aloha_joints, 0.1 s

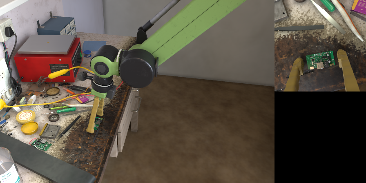R joints -42 56 136 -1 77 2, 705 599 16, 17 15 -98, 65 -76 0, 76. Torso joints 257. Camera 96 856 623, 65 -47 -59, -58 -82 1
[-0.738, 0.974, 2.370, -0.013, 1.336, 0.031, 0.79, 0.257]

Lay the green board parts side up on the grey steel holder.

[-0.739, 0.976, 2.370, -0.013, 1.337, 0.031, 0.57, 0.257]
